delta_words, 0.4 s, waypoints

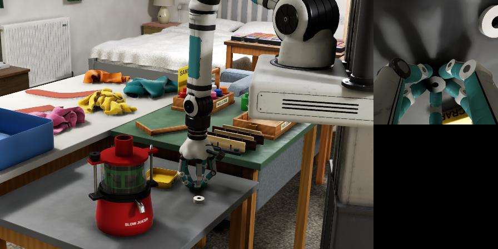R 46 695 1580, 0 100 0, -99 0 17, 25, tips 0 -21 146, 19 -6 146, 12 16 146, -12 17 147, -20 -6 146. Base. Camera 712, 1 31 95, 100 -3 0

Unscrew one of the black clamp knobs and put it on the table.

R up 14 near 1 tipaway 0 open 8t500496500i504499500m502504500r497504500l496499500 B500500500
